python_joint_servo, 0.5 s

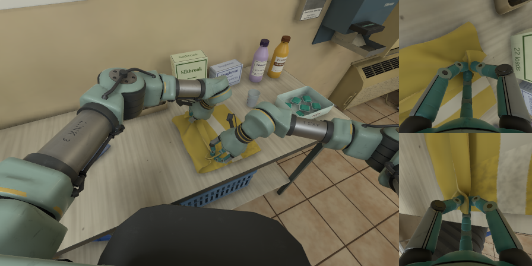R joints 70 33 -88 108 -124 69 -19, 463 -24 900, 6 47 -88, -26 -84 -47, 0, tips 0 -9 147, 6 5 147, -5 5 147. L joints 85 3 -109 63 -144 99 74, 639 77 901, 31 37 -88, 71 52 47, 6, tips 0 19 143, 5 3 146, -9 0 146. Torso joints 421. Base. Head 5 50. Camera 104 4 1451, 64 6 -77, 9 -100 0
right.servo_j([1.221, 0.582, -1.533, 1.886, -2.163, 1.206, -0.335])
right.gripper.move(0.000)
right.move_thumb(0.000, -0.009, 0.147)
right.move_index(0.006, 0.005, 0.147)
right.move_middle(-0.005, 0.005, 0.147)
left.servo_j([1.477, 0.045, -1.900, 1.093, -2.505, 1.726, 1.298])
left.gripper.move(0.006)
left.move_thumb(0.000, 0.019, 0.143)
left.move_index(0.005, 0.003, 0.146)
left.move_middle(-0.009, 0.000, 0.146)
torso.move(0.421)
base.move(0.000, 0.000, 0.000)
head.move(0.086, 0.873)

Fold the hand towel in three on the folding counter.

right.servo_j([1.331, 0.467, -1.586, 1.960, -2.291, 1.371, -0.164])
right.gripper.move(0.045)
right.move_thumb(0.000, 0.022, 0.124)
right.move_index(-0.029, -0.017, 0.112)
right.move_middle(0.031, -0.018, 0.111)
left.servo_j([1.530, 0.169, -1.877, 1.259, -2.464, 1.739, 1.266])
left.gripper.move(0.031)
left.move_thumb(0.000, -0.002, 0.132)
left.move_index(-0.032, 0.018, 0.111)
left.move_middle(0.027, 0.016, 0.114)
